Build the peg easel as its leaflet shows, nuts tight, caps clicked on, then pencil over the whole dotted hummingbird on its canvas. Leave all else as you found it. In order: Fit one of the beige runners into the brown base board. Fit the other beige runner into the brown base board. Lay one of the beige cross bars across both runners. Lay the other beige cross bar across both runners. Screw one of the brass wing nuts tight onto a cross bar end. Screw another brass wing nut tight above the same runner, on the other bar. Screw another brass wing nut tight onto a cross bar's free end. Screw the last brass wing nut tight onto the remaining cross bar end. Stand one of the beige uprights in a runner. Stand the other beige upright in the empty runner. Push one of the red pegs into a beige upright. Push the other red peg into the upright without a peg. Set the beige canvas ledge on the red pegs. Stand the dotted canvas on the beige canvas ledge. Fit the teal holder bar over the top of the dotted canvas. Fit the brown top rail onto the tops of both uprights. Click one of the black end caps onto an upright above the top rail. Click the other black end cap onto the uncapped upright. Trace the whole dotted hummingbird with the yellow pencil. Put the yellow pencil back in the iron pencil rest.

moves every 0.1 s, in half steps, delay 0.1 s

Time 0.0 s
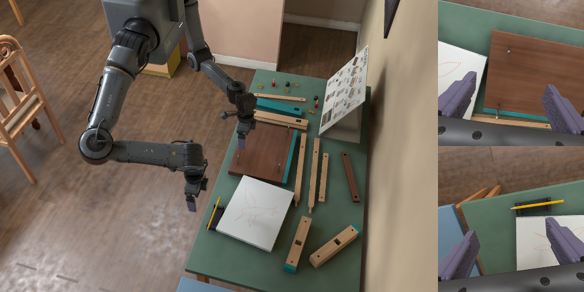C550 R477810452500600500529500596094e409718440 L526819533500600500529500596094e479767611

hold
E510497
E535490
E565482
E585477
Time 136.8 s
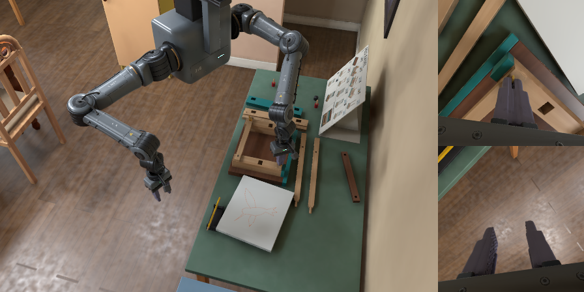C550 R441828470506600498428503430042e377744508 L565843519500600500404500472002e576733582

hold
hold
hold
hold
L500498500
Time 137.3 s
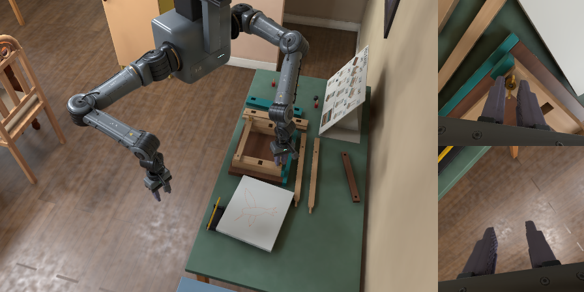C550 R441828470506600498428503430042e377744508 L565843519500600500404500470020e576734582

L500486500
L500472500
L500466500
L500468500
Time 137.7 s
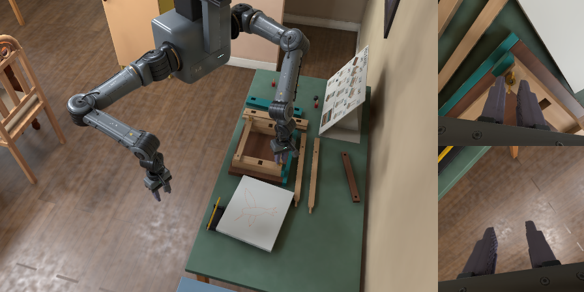C550 R441828470506600498428503430042e377744508 L565839519500600500405500470020e577732583

L500480500
hold
hold
B499501499
B495506490
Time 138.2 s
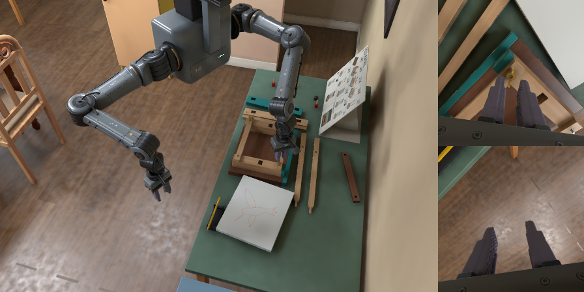C550 R441828470506600498428503430042e377745508 L565835519500600500405500470020e577729583

B487516475
B479528458
B473537445
B470542438
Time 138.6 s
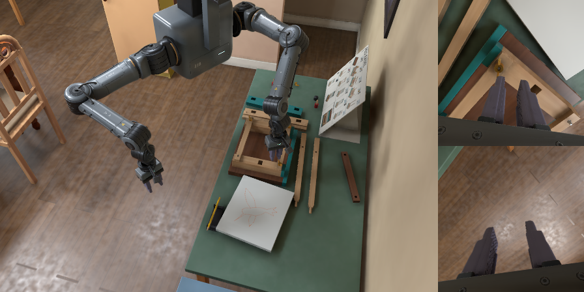C550 R429828484505600498422503437042e371744523 L557835521500600500402500479020e576729584

B469543437
B472539442
B477532452
B484522466
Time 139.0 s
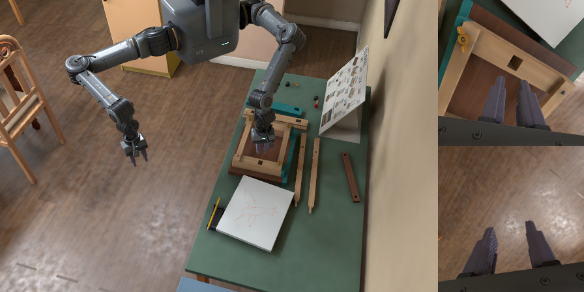C550 R411829517505600497412503453042e360745566 L544835530500600500400500497020e573729588

B492510484
hold
hold
hold
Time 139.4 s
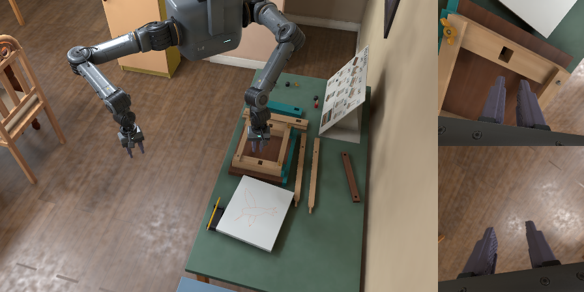C550 R408828525505600496410503457042e358745582 L541835532500600500400500502020e573729590

hold
hold
hold
L504498506499486502500
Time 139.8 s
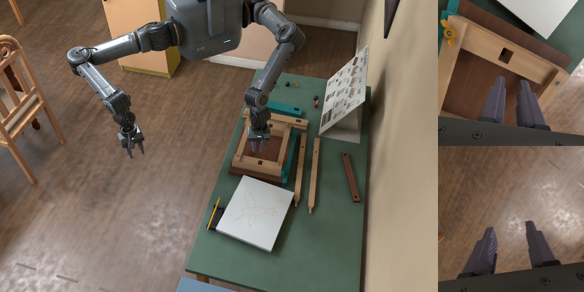C550 R408828525505600496410503457042e358745581 L541835532500600500400500501020e573729589

L510494516499470506500
L516492527500456509500
L518492532500448509500
L520494538501442512500
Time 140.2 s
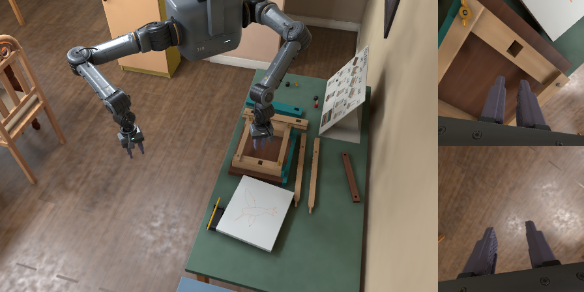C550 R408828525505600496410503457042e358745581 L543834536496600499403495476020e580729592

L520496542501442512500
L524496548504442511500
L525496551506442511500e567510546
L528496555506442511500e568508553
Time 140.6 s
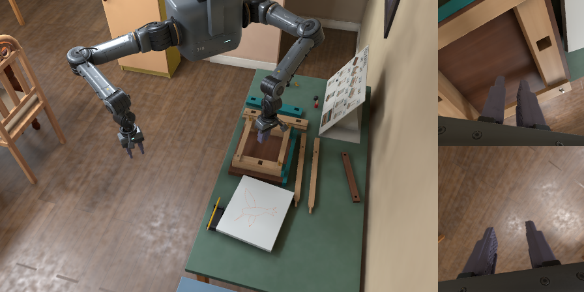C550 R408828525505600496410503457042e358745581 L548833546488599497424489437020e596732600

L529498557508442512532
L532498561509442513500
L533498563509442513500
L534500566509442513500
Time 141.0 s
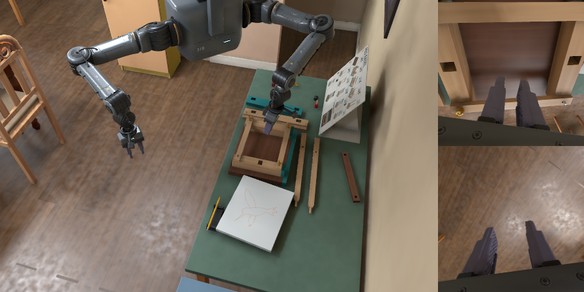C550 R408828525505600496410503457042e358745581 L555832559480598495460487409020e610735613

L535502569511444514500
L536502571513444515500e550514587
L537502572514444513500e545508589
L539504573516444514500
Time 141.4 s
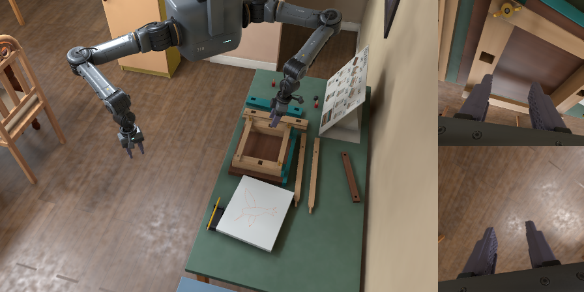C550 R408828525505600496410503457042e358745581 L563832574473596493503493400052e623739631

L540504576515444516500
L541506578518446515500
L541506578519446515500
L541506578519446515500
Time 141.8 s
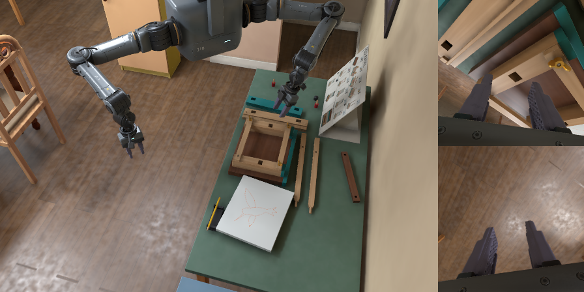C550 R408828525505600497410503457042e358744581 L572833591466594491544508411052e631742654

L540506580519446515500
L540508580521448516500
L542510581521448516500
L543510579524448515500
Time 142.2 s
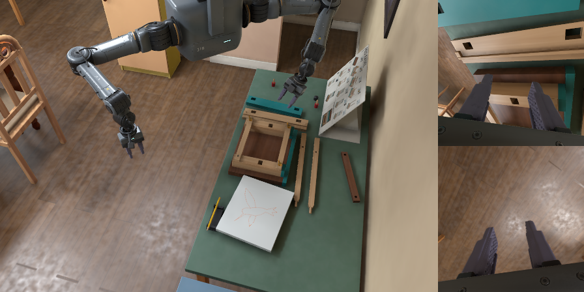C550 R408828525505600497410503457042e358744581 L581835609458590489574527438052e631745679

L541510578526448516500
L541510578526448516500
L541510578525450518500
L542512576525450518500
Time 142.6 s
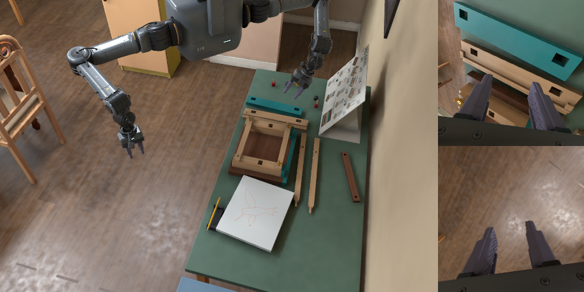C550 R408828525505600496410503457042e358744581 L590837626452587488587545478052e626745700

L541514574527452517500e470504557
L539514573529452518500
L538514570529452518500
L537516572532452517500
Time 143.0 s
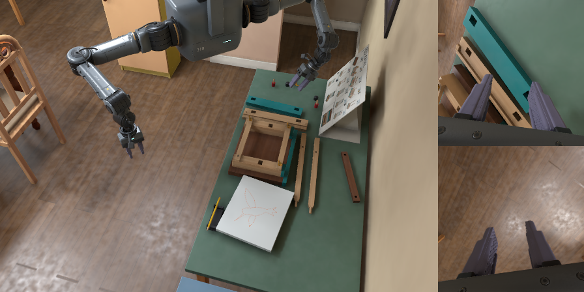C550 R408828525505600496410503457042e358745581 L599840643445582486580557521052e619745714

L536518569532454517500
L534518564531454519500
L533518563533454519500
L532518561536456518500e502506501
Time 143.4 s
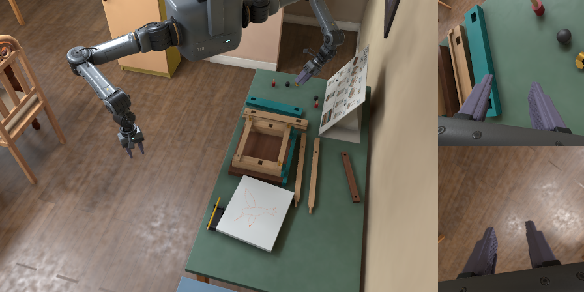C550 R408828525505600496410503457042e358745581 L607844658439578484556556560052e616744719

L531520558536456518500
L529520553536458518500
L527520552536458518500e517494477
Re500500500 L526522545537458519500e520498470
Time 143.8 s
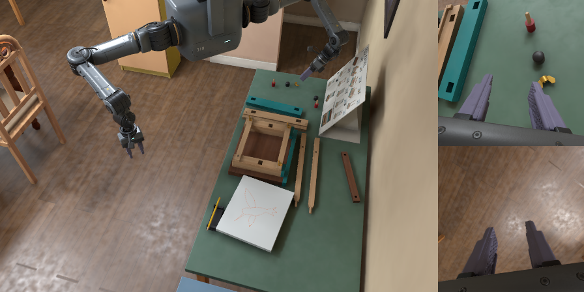C550 R408828525505600497410503457042e358745581 L613848670433573483524542588052e617745718

L523524541537460519500e523500464
L519524540539462520500
L517522534537462519500
L513520524530468516500
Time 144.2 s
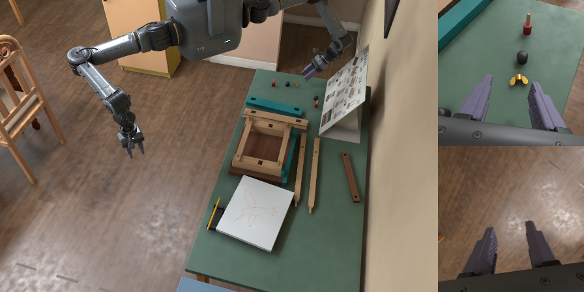C550 R408828525505600496410503457042e358745581 L618853680428567482490515598052e622745710

L508514517524478511500
L505506509513490506500
hold
hold
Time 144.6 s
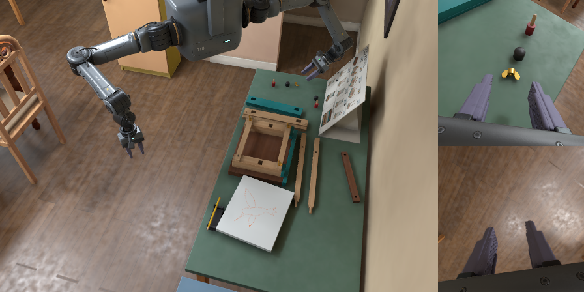C550 R408828525505600496410503457042e358745581 L620855683426564481475500597052e624747704

hold
L492508498
L482516496
L468526494
L458534492500498500500
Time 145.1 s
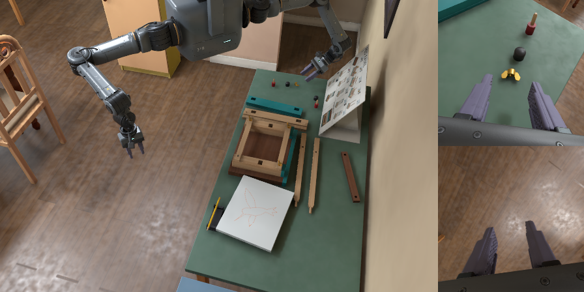C550 R408828525505600496410503457042e358745581 L618857682426564481476500597052e624747704

L460534491
L468528494
L478520494
L486512496
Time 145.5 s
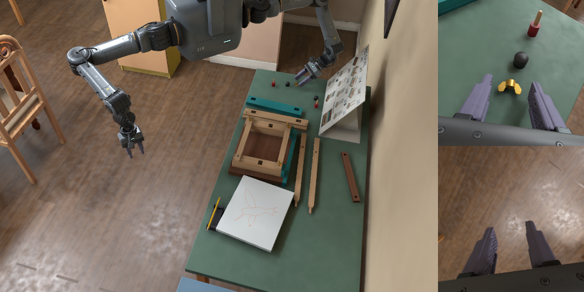C550 R408828525505600496410503457042e358745581 L610864680426564481475500597052e624748704

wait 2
L500500500500500500460
L500500500500500500460
L500500500500500500460
hold
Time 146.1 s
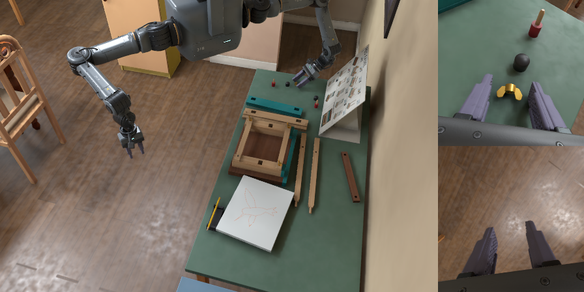C550 R408828525505600496410503457042e358745581 L608866680426564481475500597052e624748704

hold
L500500500500500500462
hold
hold
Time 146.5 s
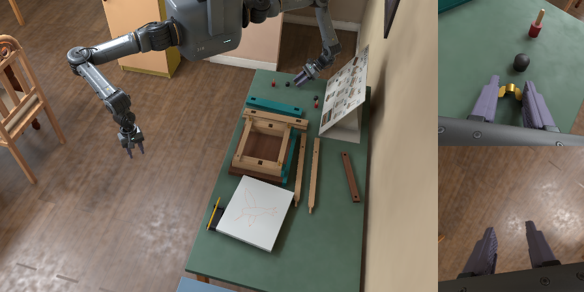C550 R408828525505600496410503457042e358745581 L608866680426564481475500597034e624748704

L500488500
L498476499
L497460492495504498500
L490448482485508493500
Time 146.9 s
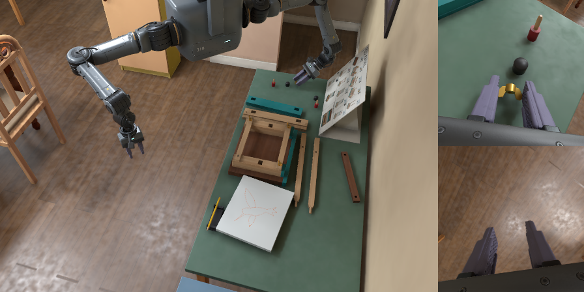C550 R408828525505600496410503457042e358745581 L608862680426565481475501597034e623747706

L476448461474516486500
L461454436461522480500e467470553
L452460418457524478500
L448464412462524478500
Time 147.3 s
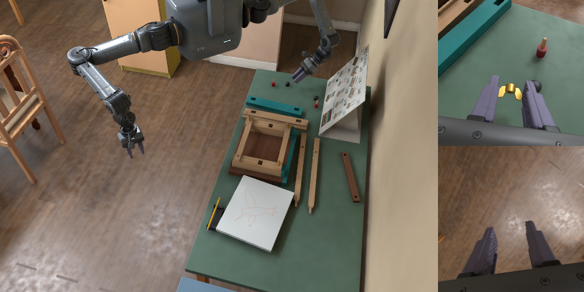C550 R408828525505600496410503457042e358745581 L601851669432569475490525596034e617741718

L447468410465522480500
L445472409467522481500
L445478409470520480500
L445480409472518480500
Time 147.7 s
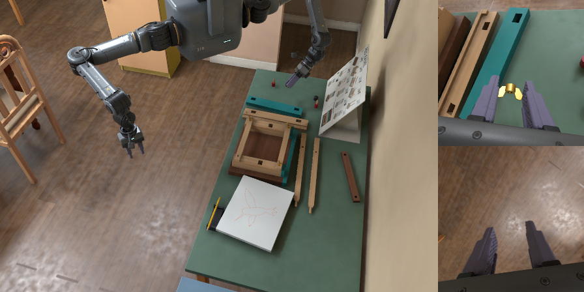C550 R408828525505600496410503457042e358745581 L589845649438572469513549586034e614739722

L445480409472518480500
L445482409474520479500e526522468
L445484409476520480500
L443486408476518480500
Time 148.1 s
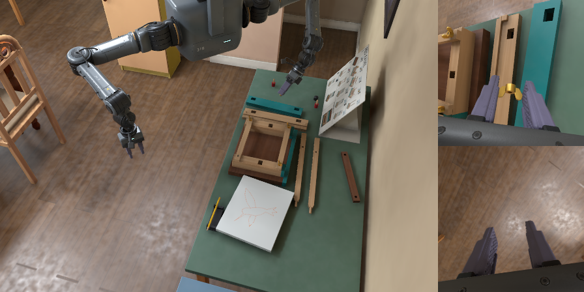C550 R408828525505600497410503457042e358745581 L577841629444574463533561572034e618742717

L444488411478518481500
L444490411479518479500
L443490408479518479500
L443492408479518479500
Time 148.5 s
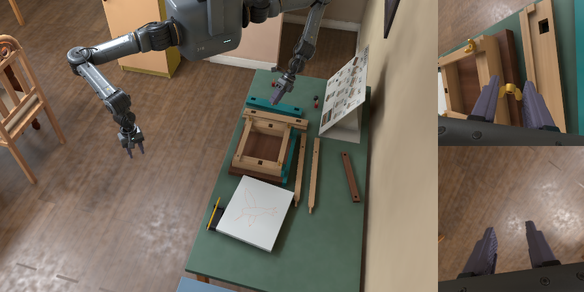C550 R408828525505600496410503457042e359745581 L565838609450576458552565555034e626747700

L443492408480518477500
L445494409480518477500e515516375
L445494409481520478500
L445496409482520476500
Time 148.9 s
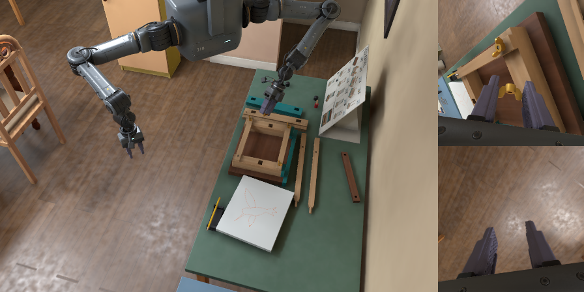C550 R408828525505600496410503457042e359745581 L552837588456576453570562536034e631752674

L443498408481520474500
L443498408481522474500e470510372
L445498409481522474500e460502376
L445500409480522471500e451500381
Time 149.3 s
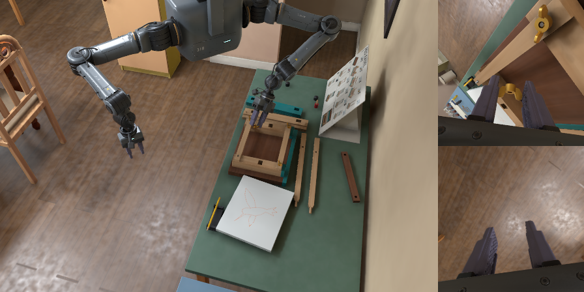C550 R408828525505600496410503457042e359745581 L541836570462577449583553518034e627755645

L445504409480524467500e440496382
L445506409481526465500e428494388
L448508412480528462500e425492400
L450510418481530460500
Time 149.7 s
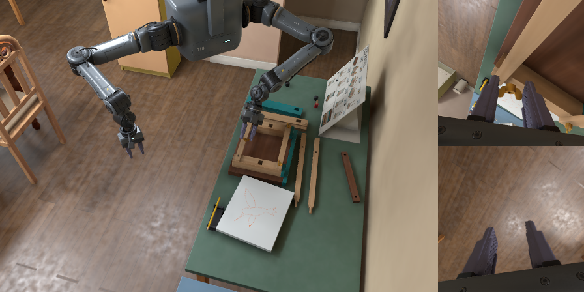C550 R408828525505600496410503457042e359745581 L527837547472577443596528492034e614754619

L460514433484528462500
L471512452486522467500
L487506474491512481500
hold
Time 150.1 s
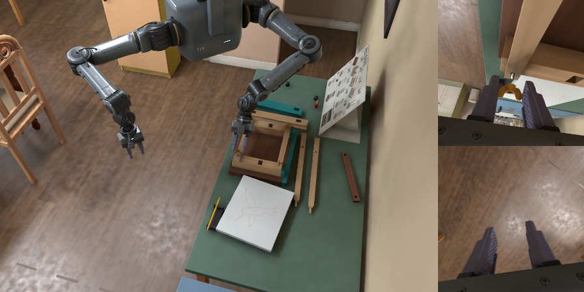C550 R408828524505600496410503457042e358745581 L519840534481577439596500471034e599753603

hold
hold
L500504500
L501510498
